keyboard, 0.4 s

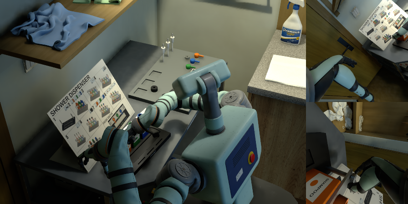R -179 1209 1295, -66 63 40, -52 0 -86, 18, tips 12 18 104, 13 61 105, 5 37 63. L -198 1015 967, 0 100 0, 84 0 -55, 81, tips 13 10 103, 18 -89 104, 3 -90 105. Base. Camera 1329, -1 61 79, 100 2 0

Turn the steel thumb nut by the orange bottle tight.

R> d1 w2 q13
